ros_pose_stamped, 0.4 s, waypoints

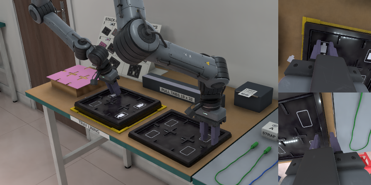R 158 -488 48, 0 0 -100, -2 -100 0, 32. L 236 87 37, 34 0 -94, 0 -100 0, 24. Base. Camera -727 -1087 732, 62 66 -42, 70 -71 -7
right_pose: {position: {x: 0.1581, y: -0.4878, z: 0.0485}, orientation: {x: -1.000, y: 0.011, z: 0.002, w: 0.000}}
right_gripper: {position: 0.0324}
left_pose: {position: {x: 0.2362, y: 0.0866, z: 0.0368}, orientation: {x: -0.985, y: 0.002, z: -0.175, w: 0.001}}
left_gripper: {position: 0.0244}
base: {forward: 0.0000, left: 0.0000, turn_left: 0.000}

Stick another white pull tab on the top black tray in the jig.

right_pose: {position: {x: 0.1582, y: -0.4877, z: 0.0485}, orientation: {x: -1.000, y: 0.011, z: 0.002, w: 0.000}}
left_pose: {position: {x: 0.2263, y: 0.0845, z: 0.0401}, orientation: {x: -0.995, y: 0.002, z: -0.099, w: -0.004}}
